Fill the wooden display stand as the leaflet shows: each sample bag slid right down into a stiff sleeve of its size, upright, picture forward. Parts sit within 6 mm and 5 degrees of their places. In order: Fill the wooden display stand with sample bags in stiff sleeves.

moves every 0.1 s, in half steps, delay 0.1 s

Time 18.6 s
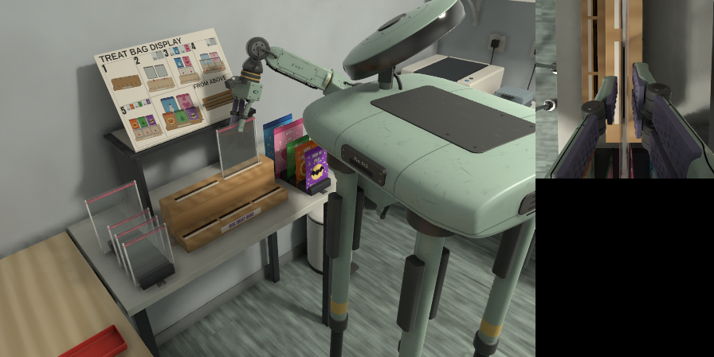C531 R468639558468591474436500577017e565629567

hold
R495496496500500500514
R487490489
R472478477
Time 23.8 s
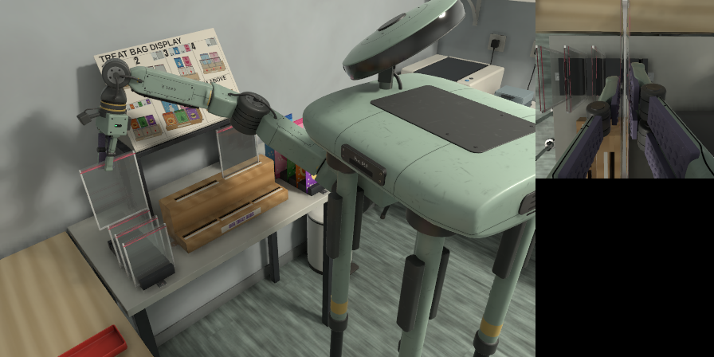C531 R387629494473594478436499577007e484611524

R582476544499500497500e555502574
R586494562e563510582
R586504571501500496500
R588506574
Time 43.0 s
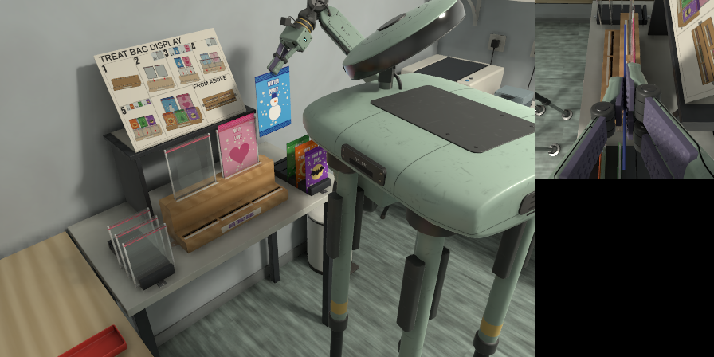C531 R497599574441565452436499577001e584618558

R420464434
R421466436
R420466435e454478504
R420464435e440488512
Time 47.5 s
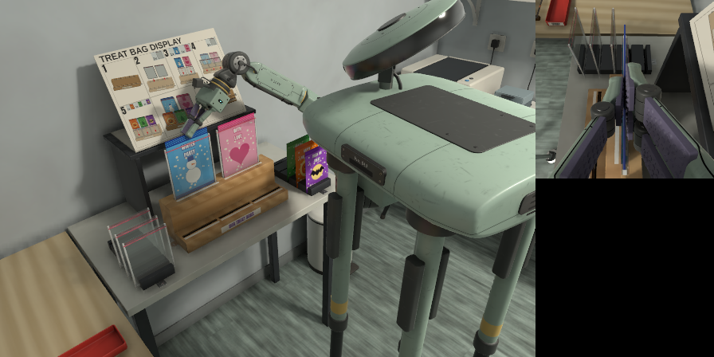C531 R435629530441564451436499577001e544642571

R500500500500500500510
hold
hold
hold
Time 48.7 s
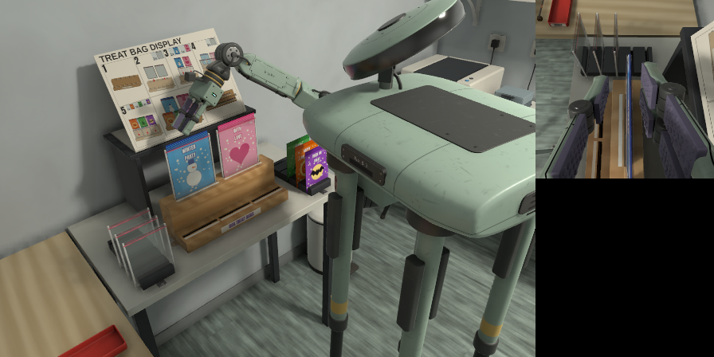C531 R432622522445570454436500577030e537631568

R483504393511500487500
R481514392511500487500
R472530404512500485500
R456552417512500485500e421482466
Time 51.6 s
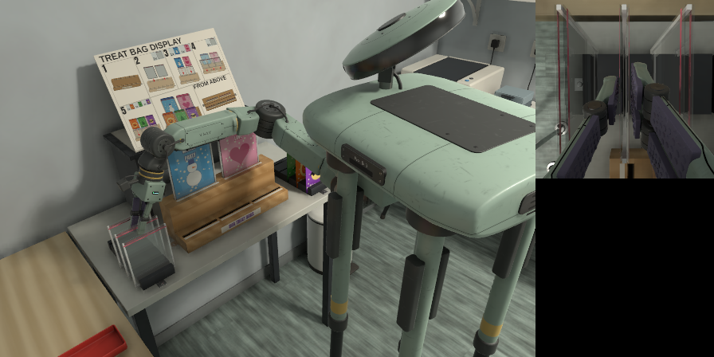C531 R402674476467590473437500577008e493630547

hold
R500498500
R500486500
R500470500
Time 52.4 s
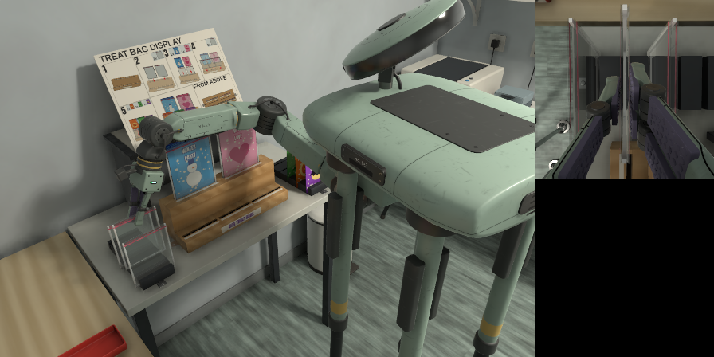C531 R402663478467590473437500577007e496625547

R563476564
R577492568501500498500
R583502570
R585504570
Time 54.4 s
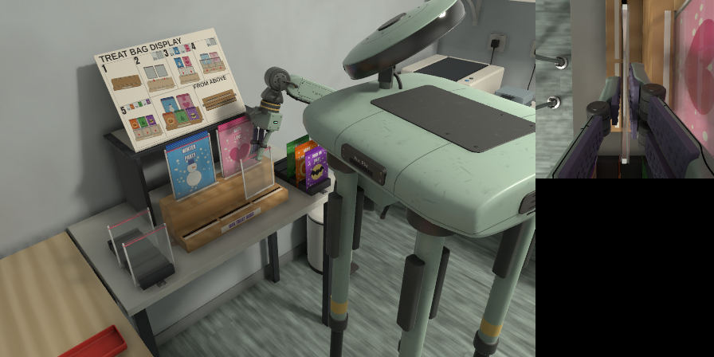C531 R486661549469592475436499577007e584648566

hold
R501504503
R500500500
hold
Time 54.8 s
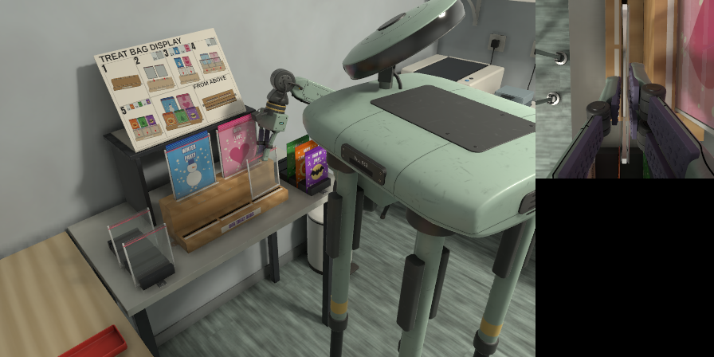C531 R487664551470592476436500577007e585650565

hold
R498502499
R498504499
R500506500
R500506500
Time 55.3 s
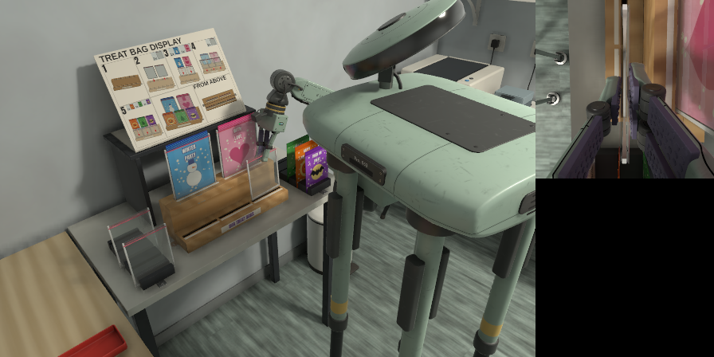C531 R487664551470592476436500577007e585650565

R499502502
R497500503
R501500498
R503502493
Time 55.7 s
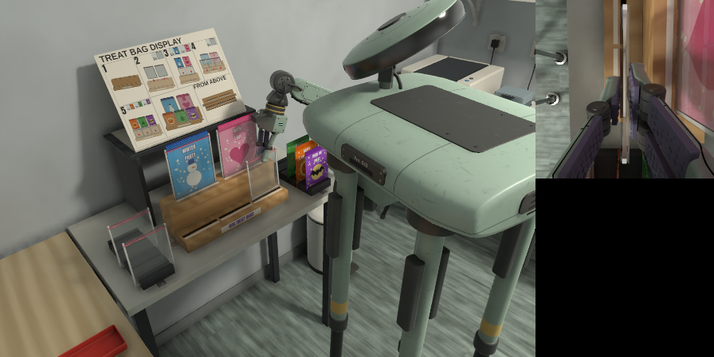C531 R487665551470592475436500577007e585650566

R502502494
R497504501
R500510504497500501500
R504516506496500505500
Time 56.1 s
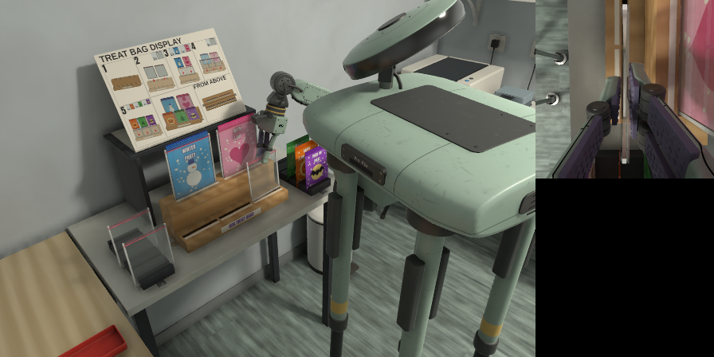C531 R487666550470592475436500577007e586651565

R506522507496500505500
R504526506496500505500
R503524503
R502516501
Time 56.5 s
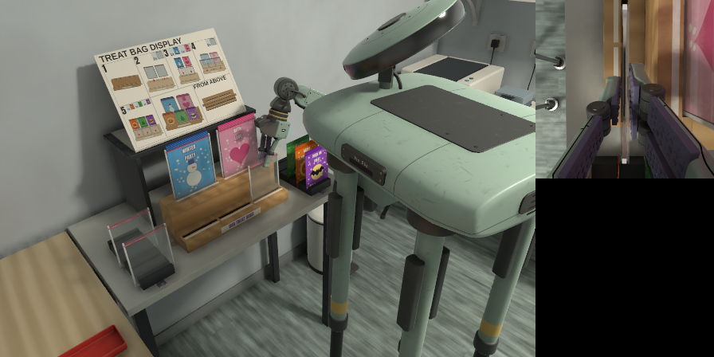C531 R488671552467590473436500577007e589658564

hold
R500502500
hold
hold
R500500500500500500510
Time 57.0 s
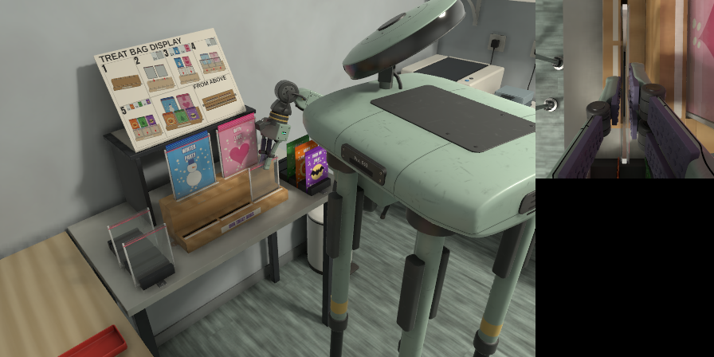C531 R488672551467590473436500577007e589658564

R500500500500500500509
hold
hold
R499498497500500500514
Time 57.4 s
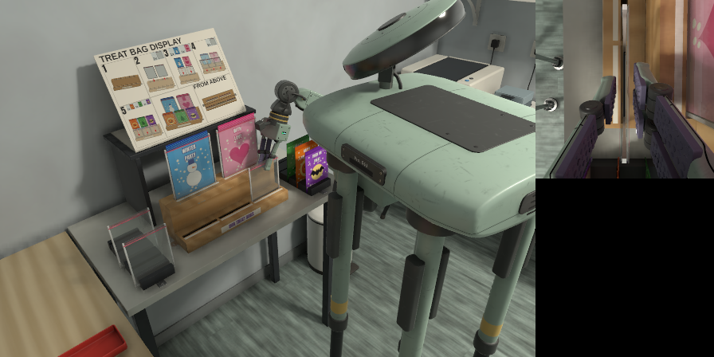C531 R488672551467590473436500577016e589658564

R492492493
R482482485
R466466472
R448454457
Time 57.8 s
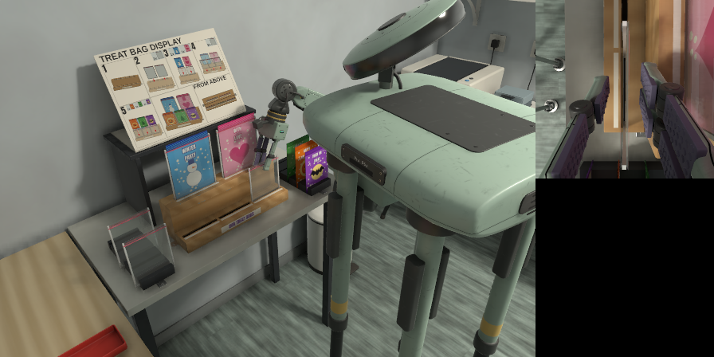C531 R484668548467590473436500577031e585654566

R436452444
R429458433
R429472428500500500500
R429484422
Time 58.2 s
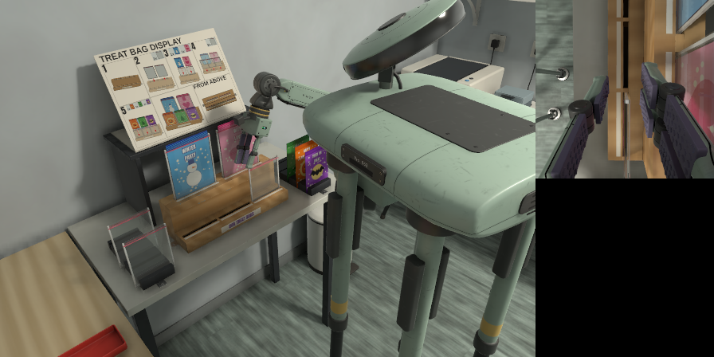C531 R470660534468591473436500577031e569643570

R428492419
R430496420
R428498419
R430498420
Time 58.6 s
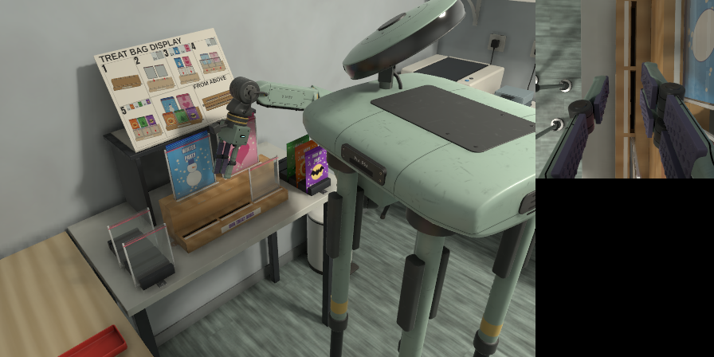C531 R454658517468591473436500577031e550634570

R429498417
R429498417
R429498422
R429498422
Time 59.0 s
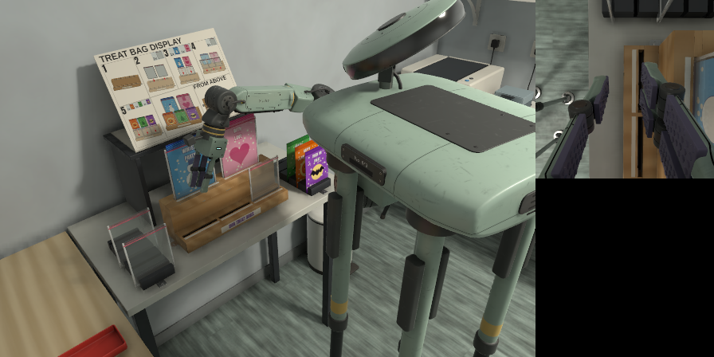C531 R439658499468591473436500577031e530626565

R429498417
R430498420e409484457
R428498419
R429500422e408502448
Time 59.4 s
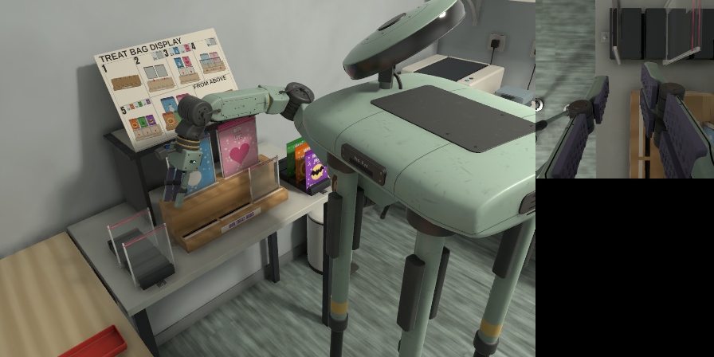C531 R424657481468591473436500577031e510621555

R431504427e410520449
R436512437e424518452
R455516460
R474518479
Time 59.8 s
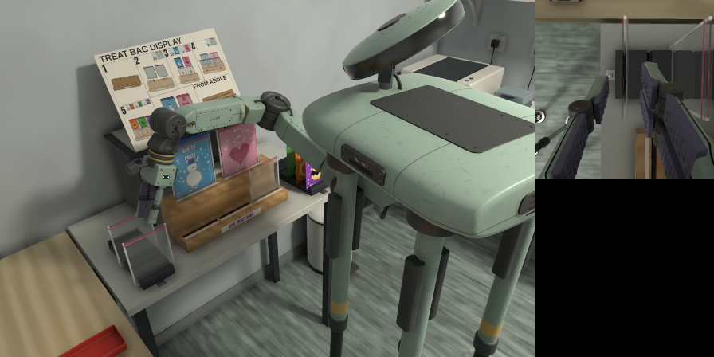C531 R411659467468591473436500577031e494624545

R489512496
hold
R500502500
hold
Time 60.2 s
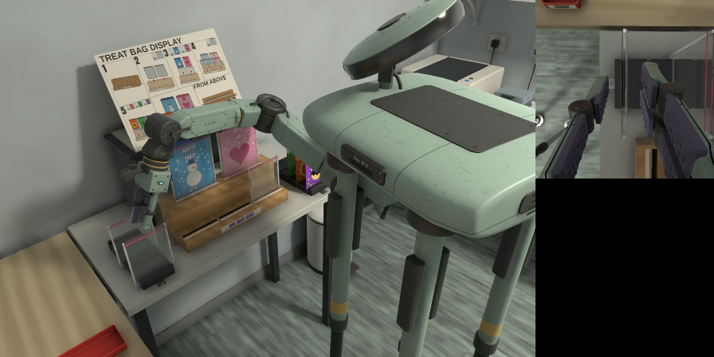C531 R410660467467591473436500577031e493625544

hold
R499512502
R499524502
R500544500
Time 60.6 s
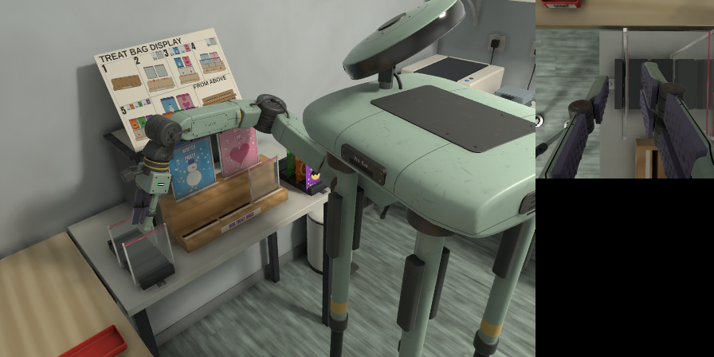C531 R410663467467591473436500577031e493626545

R500556500
R500550500
R500532500500500500470
R501516498
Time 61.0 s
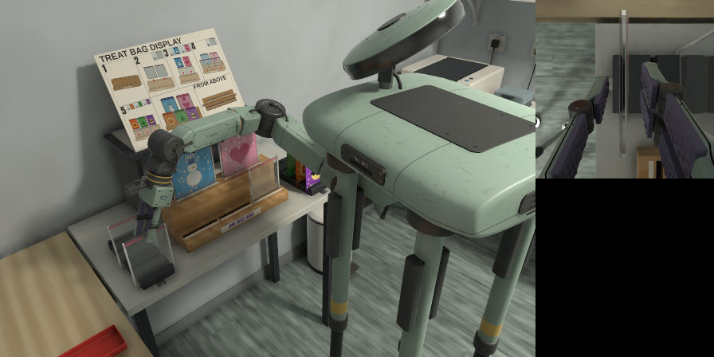C531 R409673467467591473436500577029e493630547

R500506500
hold
hold
R500500500
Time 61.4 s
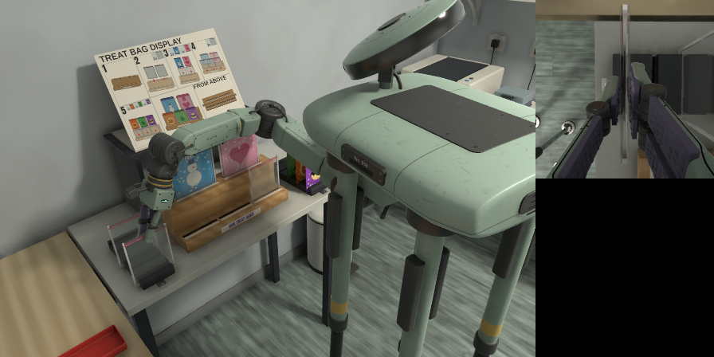C531 R410674467467591473436500577008e493630547

hold
R500498500
R500488500
R499472502
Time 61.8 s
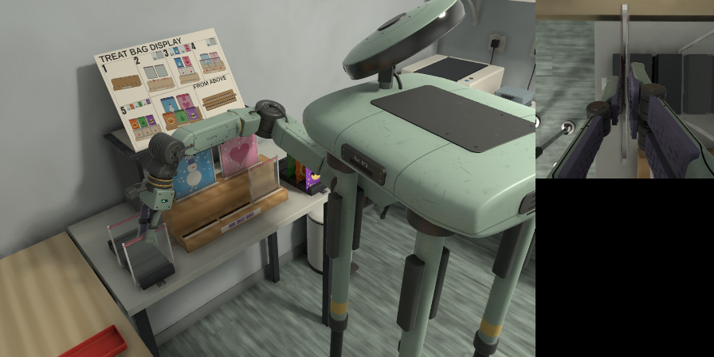C531 R409673467467591473436500577007e493630546

R498456506
R492448514
R481452538
R477462562
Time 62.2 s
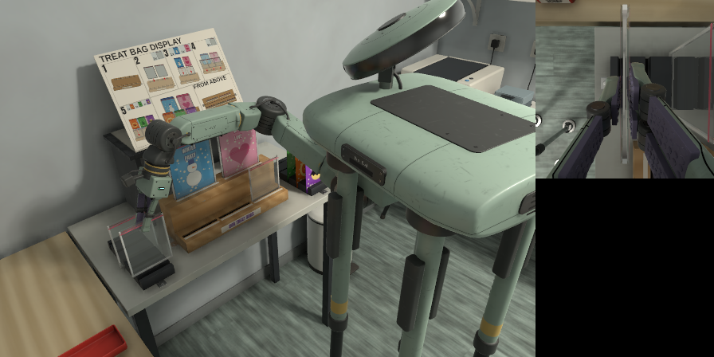C531 R408663470467591473436500577007e494626546

R491472576
R518480577
R548490576503500499500
R571498572
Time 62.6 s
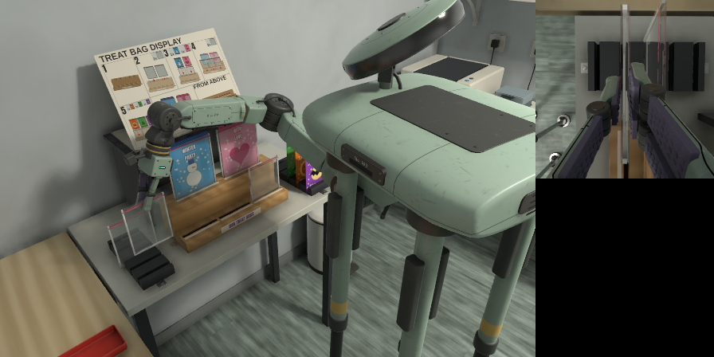C531 R411659487467591473436500577007e502627553

R583504570
R585504569501500496500
R584504566e584522543
R582502565
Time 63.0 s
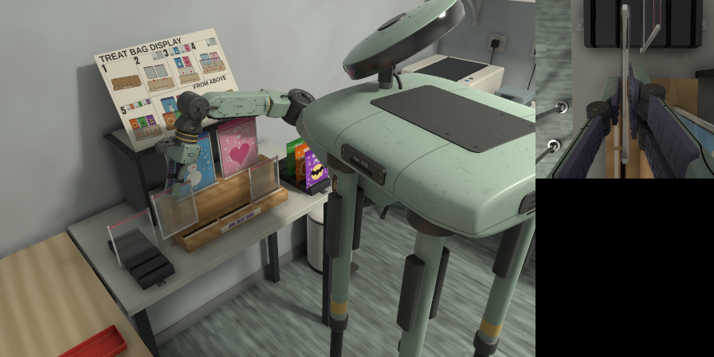C531 R429659502468591474436499577007e521630564

R583504568501500496500
R586504571
R587504569
R583502568501500496500
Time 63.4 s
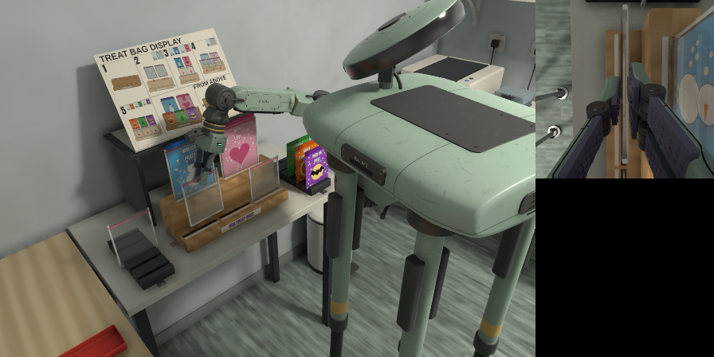C531 R447660517469592475436499577007e542635570

R577504563
R567510555
R544516536501498498500
R523520519
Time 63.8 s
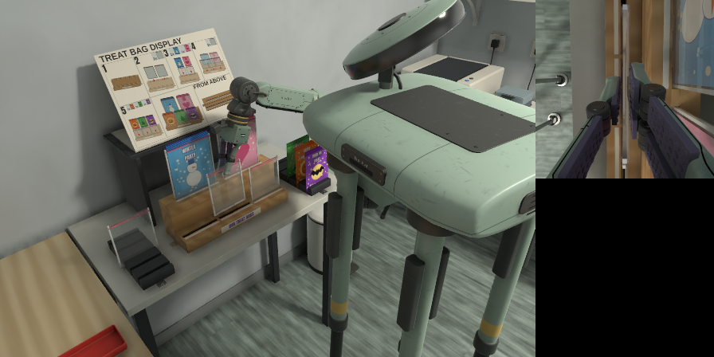C531 R461662529470592476436499577007e558641571

R507514505
R502506501
hold
hold
R500502500
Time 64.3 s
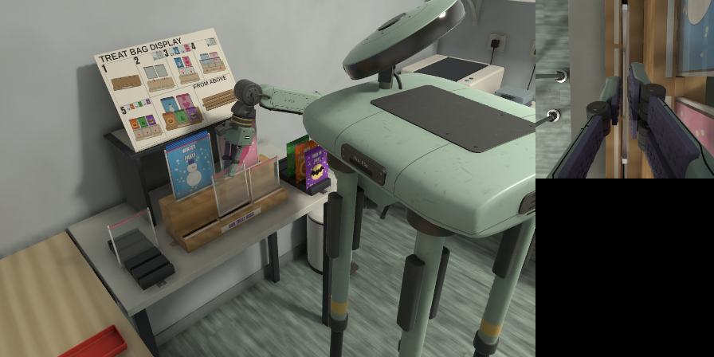C531 R461664529470592476436500577007e559642571

R500504500
R500504500500502500500
R500504500
R499504502
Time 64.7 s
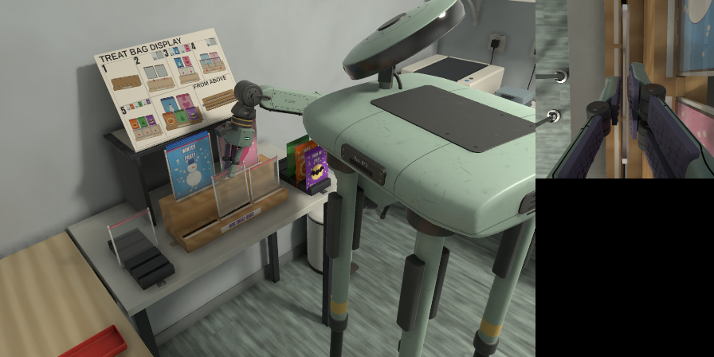C531 R461665529470592476437500577007e559642571

R497502503
R500500500
R502500494
R500502494
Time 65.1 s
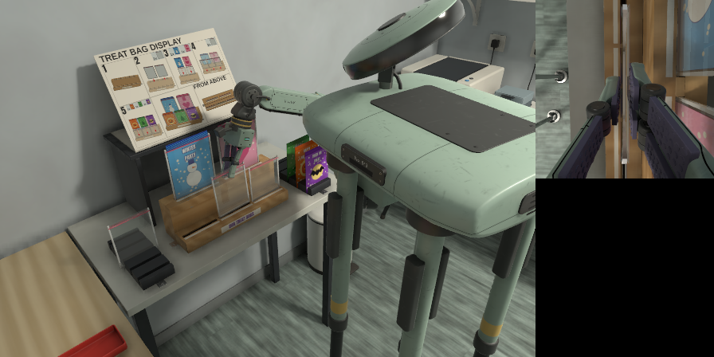C531 R461665529470592476437500577007e559642571

R498504499
R500510504497500503500
R506514507496500505500
R506522507496500505500
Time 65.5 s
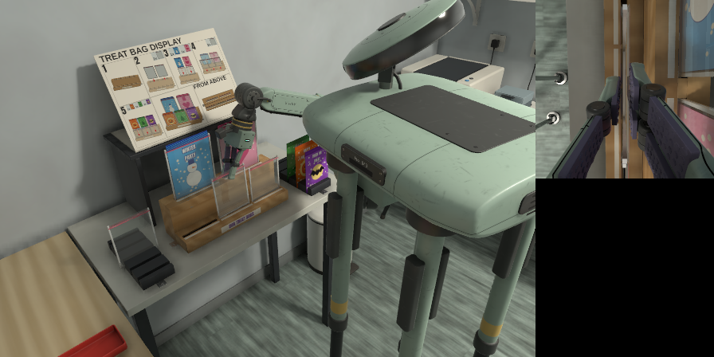C531 R462667530469591475437500577007e561645571

R505528504497500503500
R504524501
R502516501
hold
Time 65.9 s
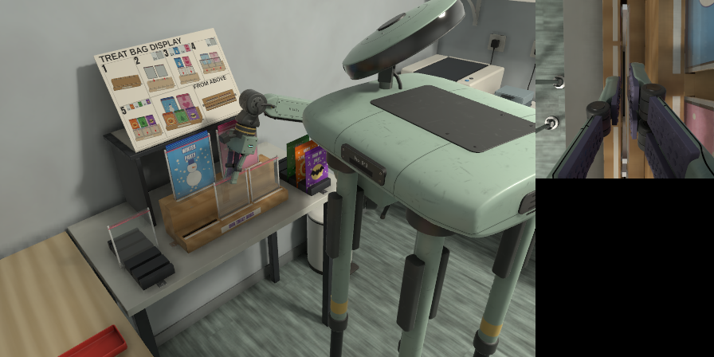C531 R462672530467591473437500577007e563649571

R500502500
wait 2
R500500500500500500510
R500500500500500500509
hold
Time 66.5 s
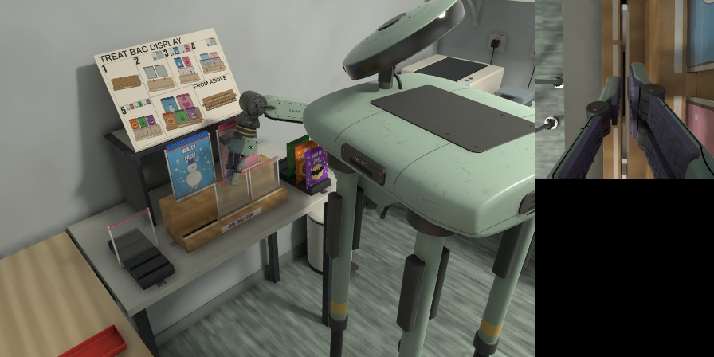C531 R462672530467591473437500577010e563649571

hold
R495496496500500500514
R487486489
R472472477
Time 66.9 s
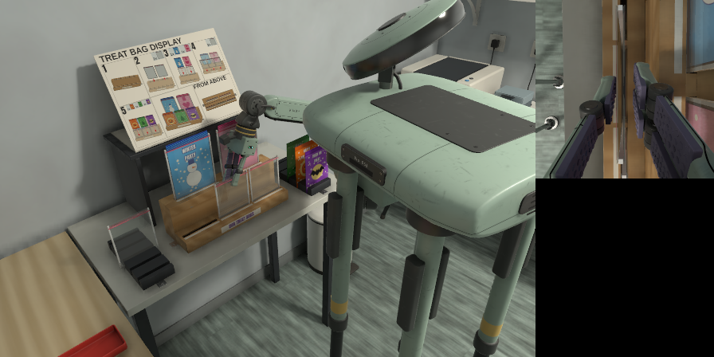C531 R462672530467591473437500577020e561648572

R454458463
R437452451501498498500
R425452439
R418464435
